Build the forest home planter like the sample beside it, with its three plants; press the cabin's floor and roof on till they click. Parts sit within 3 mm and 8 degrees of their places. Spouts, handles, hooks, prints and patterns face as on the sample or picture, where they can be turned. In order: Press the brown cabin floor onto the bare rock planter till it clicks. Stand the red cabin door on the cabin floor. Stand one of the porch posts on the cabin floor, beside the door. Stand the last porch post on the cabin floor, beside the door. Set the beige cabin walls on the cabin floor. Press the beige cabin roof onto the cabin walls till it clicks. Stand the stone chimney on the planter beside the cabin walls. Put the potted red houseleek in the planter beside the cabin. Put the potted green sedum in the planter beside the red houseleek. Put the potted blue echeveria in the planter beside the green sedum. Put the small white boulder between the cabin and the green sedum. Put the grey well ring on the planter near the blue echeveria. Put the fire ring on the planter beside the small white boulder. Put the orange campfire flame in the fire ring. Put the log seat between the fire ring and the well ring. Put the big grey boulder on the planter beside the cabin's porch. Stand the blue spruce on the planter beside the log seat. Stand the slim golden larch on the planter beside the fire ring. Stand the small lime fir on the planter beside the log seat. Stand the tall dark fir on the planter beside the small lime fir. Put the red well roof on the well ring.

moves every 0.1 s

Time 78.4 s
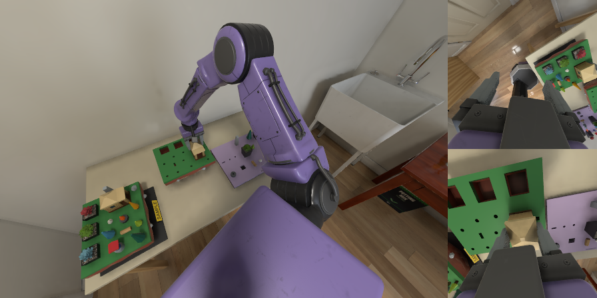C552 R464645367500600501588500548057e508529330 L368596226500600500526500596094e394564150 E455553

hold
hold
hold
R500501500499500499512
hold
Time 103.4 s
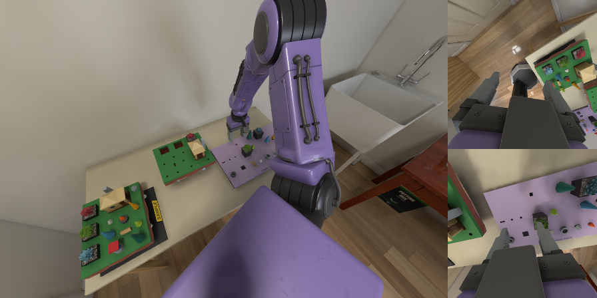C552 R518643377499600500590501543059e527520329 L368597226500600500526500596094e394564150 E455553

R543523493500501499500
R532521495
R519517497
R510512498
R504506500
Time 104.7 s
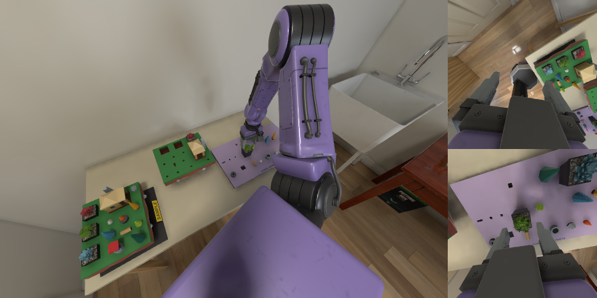C552 R532653375500600500591500542059e534524334 L368596226500600500526500596094e394564150 E455553

R499526501500499500500
R499532501
R499530501
R500523500
R500512499
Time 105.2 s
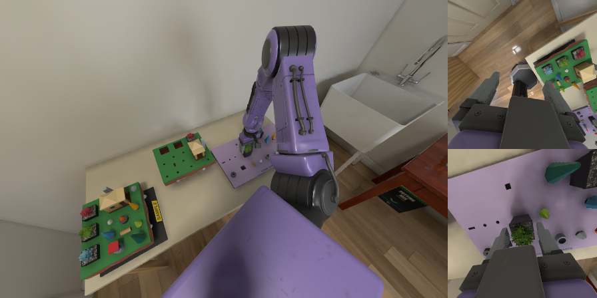C552 R532665375500600500590500543059e533532341 L368596226500600500526500596094e394564149 E455553

hold
hold
hold
R500500500500500500497
R500500501500500500496
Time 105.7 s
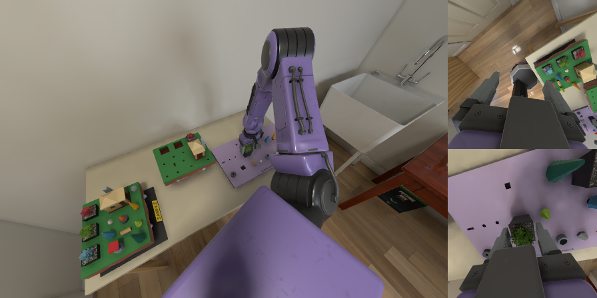C552 R532666375500600500590500543055e534533341 L368597226500600500526500596094e394564150 E455553

R500500500500500500497
hold
R500500499500500500497
hold
R500500500500500500497
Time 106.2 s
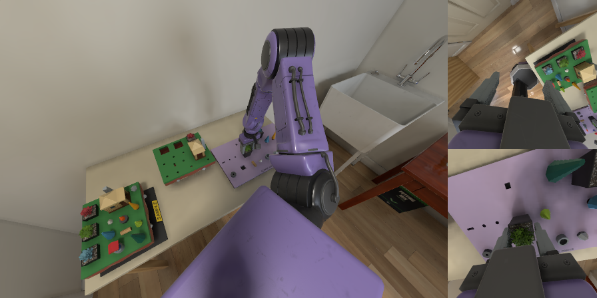C552 R532666375500600500590500543048e533533342 L368596226500600500526500596094e394564150 E455553

hold
R501500500500500500497
hold
hold
hold
R499493501
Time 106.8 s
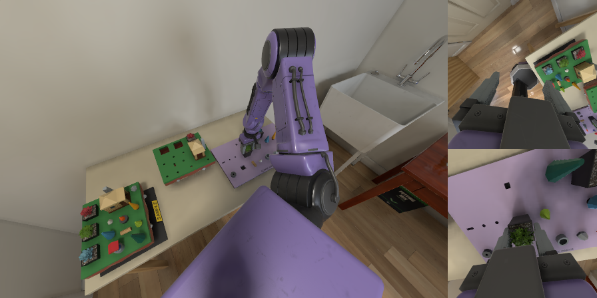C552 R532666374500600500590500543048e534533342 L368596226500600500526500596094e394564150 E455553

R498485501
R490472501
R481462500
R468455500
R459454501500499500500
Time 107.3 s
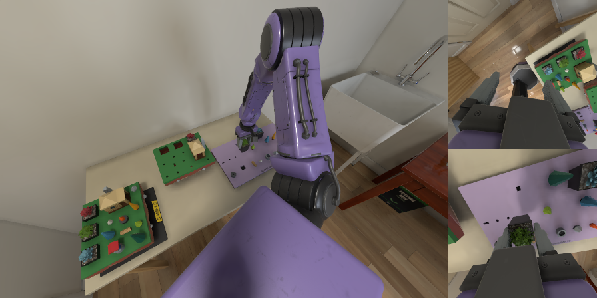C552 R524652375500600500590500543048e530525335 L368596226500600500526500596094e394564150 E455553

R451456501
R448459502
R446463502500499500500
R445466502
R443468501499498500500
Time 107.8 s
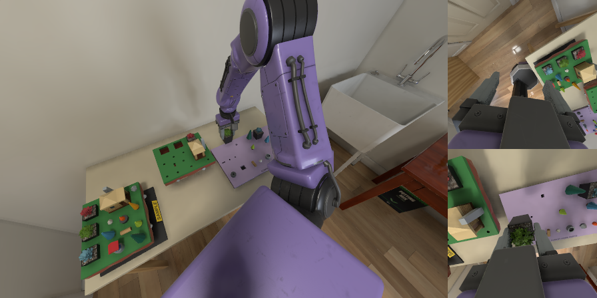C552 R501635376500600501590499544048e519517323 L368596226500600500526500596094e394564150 E455553

R441470501
R439473502500498501500
R439476502
R438479502500499501500
R437483502500499500500
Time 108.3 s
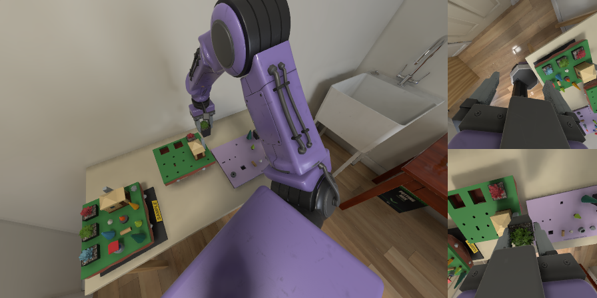C552 R475623377500600500589500546048e508518318 L368596226500600500526500596094e394564150 E455553

R436488502500498500500
R435495502
R436505502
R439516502500499501500
R449529502
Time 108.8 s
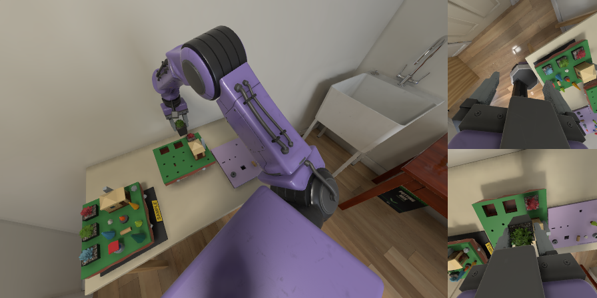C552 R447624378500600500588500548048e495529319 L368597226500600500526500596094e394564150 E455553

R461539501
R477541501
R488536501
R496526501
R499517500
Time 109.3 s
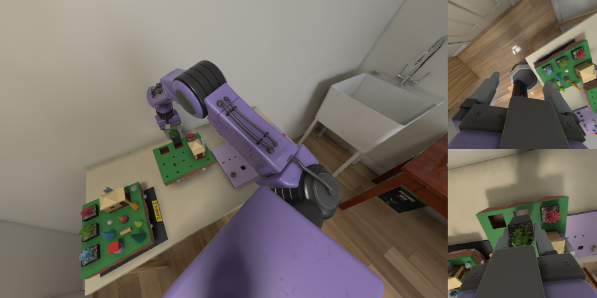C552 R439639378500600500588500548048e488543323 L368597226500600500526500596094e394564150 E455553

R500508500
hold
hold
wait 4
R501504500
R501510500
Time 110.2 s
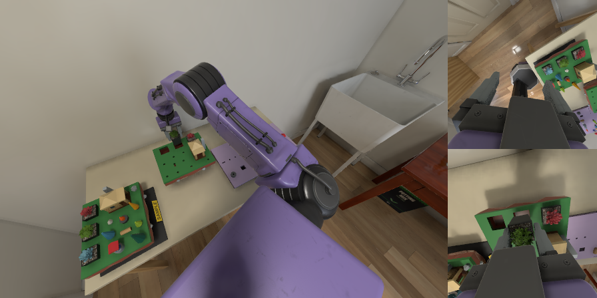C552 R439641378500600500588500548048e488544323 L368597226500600500526500596094e394564150 E455553

R501517500
R501521500
R501522500
R501521500
R500520500
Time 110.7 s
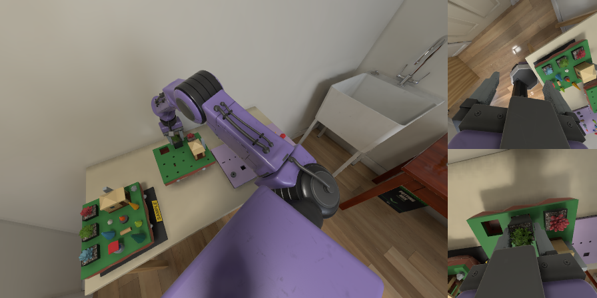C552 R439650378500600500588500548048e486549325 L368597226500600500526500596094e394564150 E455553

R500518500
R500515499
R500511500
hold
R500503500
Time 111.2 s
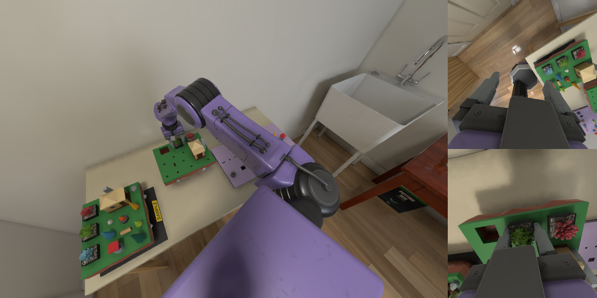C552 R439655378500600500588500548048e486554326 L368596226500600500526500596094e394564150 E455553

hold
hold
R500502500500499500509
hold
hold
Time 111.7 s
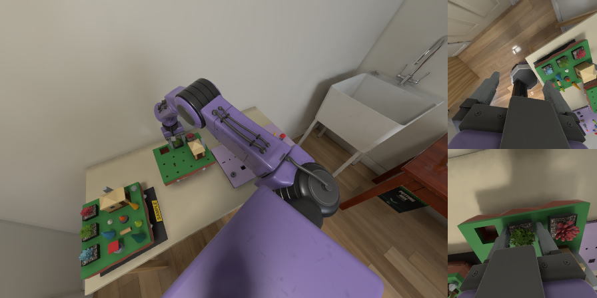C552 R439656378499600500587500549057e486554326 L368597226500600500526500596094e394564150 E455553

hold
hold
hold
hold
R500493500
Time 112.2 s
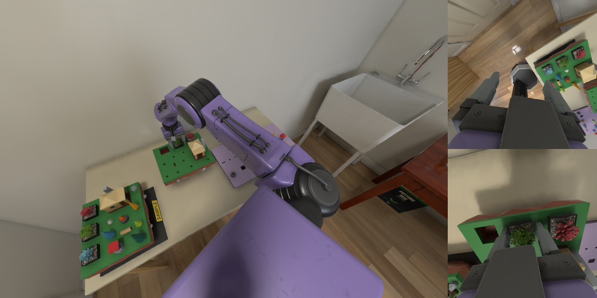C552 R439656378499600500587500549057e486554326 L368596226500600500526500596094e394564150 E455553

R500485500e499491495
R500472500
R502465500
R510464502
R521470505
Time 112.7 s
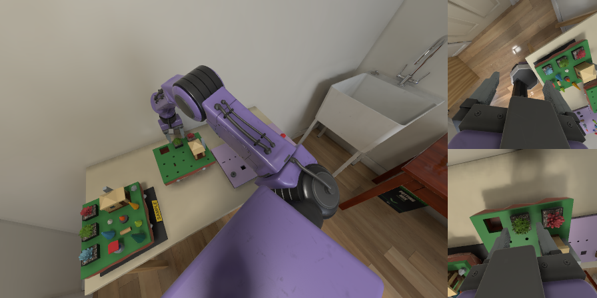C552 R440643378499600501587500549057e487546324 L368596226500600500526500596094e395564150 E455553

R538480510499501499500
R552487515
R563494517
R566498518500501500500
R567501518500502500500
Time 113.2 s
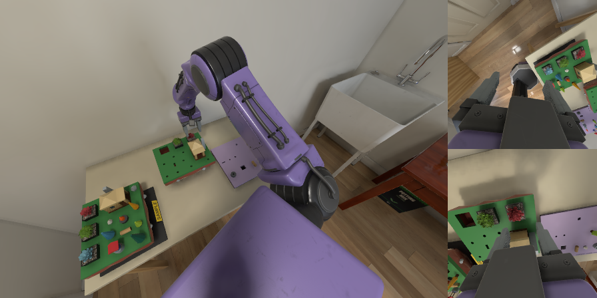C552 R464639384500600500588500548057e497534326 L368596226500600500526500596094e394564150 E455553

R566503518
R566504518
R566505518500501499500
R566506518
R566507517500502500500
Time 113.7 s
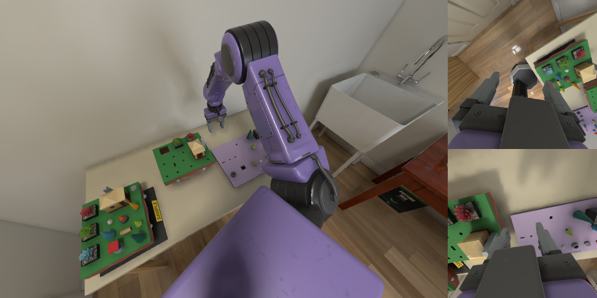C552 R493641392500600500589500546057e512530332 L368596226500600500526500596094e394564150 E455553

R566508517
R566509517500502500500
R566510518
R566511518500501499503
R565512518500501499500e530511514
